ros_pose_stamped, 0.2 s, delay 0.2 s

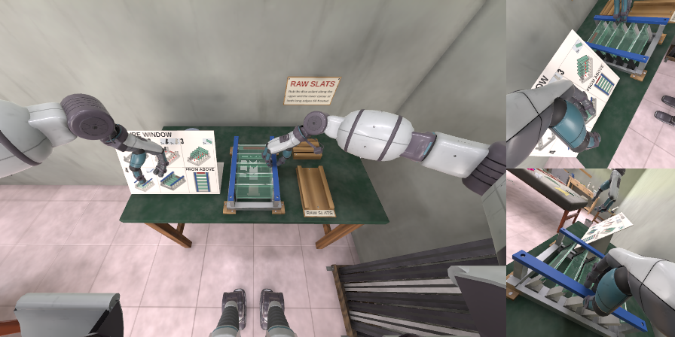R 581 -95 122, 1 8 -100, 3 100 8, 16, tips 20 38 153, 34 74 154, 10 74 154. L 445 366 225, -37 21 -91, -80 44 42, 40, tips 22 -28 153, 33 -88 155, 9 -88 154. Base. Head 0 54. Camera 114 0 728, 58 0 -81, 0 -100 0
right_pose: {position: {x: 0.5809, y: -0.0952, z: 0.1217}, orientation: {x: 0.013, y: 0.999, z: 0.041, w: 0.006}}
right_gripper: {position: 0.0159}
right_thumb: {thumb_x: 0.0204, thumb_y: 0.0375, thumb_z: 0.1532}
right_index: {index_x: 0.0335, index_y: 0.0735, index_z: 0.1540}
right_middle: {middle_x: 0.0096, middle_y: 0.0741, middle_z: 0.1544}
left_pose: {position: {x: 0.4445, y: 0.3658, z: 0.2248}, orientation: {x: 0.497, y: -0.841, z: -0.187, w: 0.107}}
left_gripper: {position: 0.0400}
left_thumb: {thumb_x: 0.0215, thumb_y: -0.0276, thumb_z: 0.1531}
left_index: {index_x: 0.0333, index_y: -0.0881, index_z: 0.1545}
left_middle: {middle_x: 0.0088, middle_y: -0.0880, middle_z: 0.1543}
base: {forward: 0.0000, left: 0.0000, turn_left: 0.000}
head: {pan: 0.002, tilt: 0.951}

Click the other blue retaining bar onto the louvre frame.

right_pose: {position: {x: 0.5809, y: -0.0953, z: 0.1100}, orientation: {x: 0.013, y: 0.999, z: 0.042, w: 0.006}}
right_gripper: {position: 0.0012}
right_thumb: {thumb_x: 0.0234, thumb_y: 0.0605, thumb_z: 0.1462}
right_index: {index_x: 0.0322, index_y: 0.0640, index_z: 0.1512}
right_middle: {middle_x: 0.0086, middle_y: 0.0640, middle_z: 0.1503}
left_pose: {position: {x: 0.4456, y: 0.3656, z: 0.2244}, orientation: {x: 0.497, y: -0.841, z: -0.187, w: 0.107}}
left_thumb: {thumb_x: 0.0217, thumb_y: -0.0277, thumb_z: 0.1531}
base: {forward: 0.0001, left: -0.0001, turn_left: 0.000}
